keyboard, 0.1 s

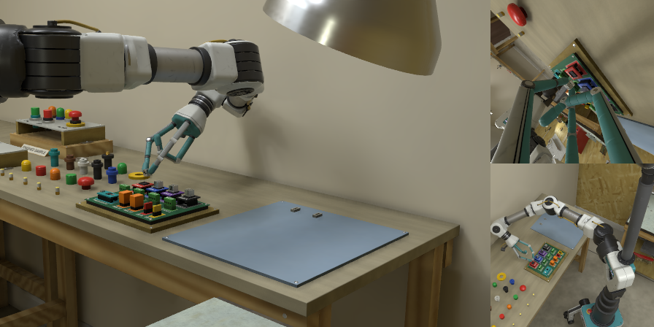R -215 358 1497, -49 63 -60, 86 23 -46, 35, tips 0 -15 200, -38 -22 122, -12 6 200. Base. Camera 418, 0 22 98, 100 -2 0

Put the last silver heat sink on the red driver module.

> a2 f3 i1 j1 x15
